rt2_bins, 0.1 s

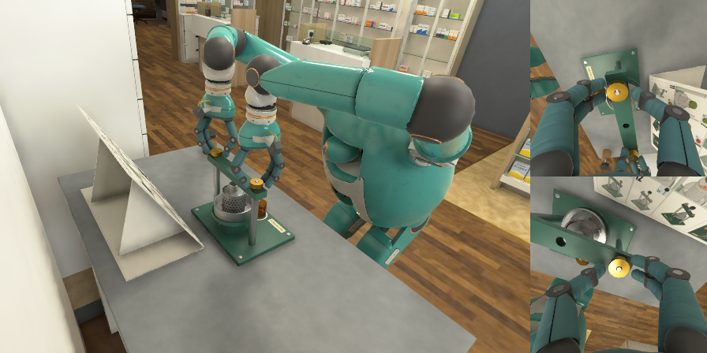R 509 -74 208, 1 1 -100, 57 -82 0, 35, tips 0 -27 145, 12 25 147, -12 26 146. L 480 98 205, 0 -1 -100, 100 -6 0, 35, tips 0 26 146, 12 -26 147, -12 -25 147. Base. Camera 772 640 590, -43 -74 -52, -89 46 8

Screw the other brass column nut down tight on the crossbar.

0 128 128 128 127 128 166 184 128 128 128 128 128 128 128 128 128 128 128 128 128 129 166 184 128 128 128 128 128 128 128 128 128 128 128 128
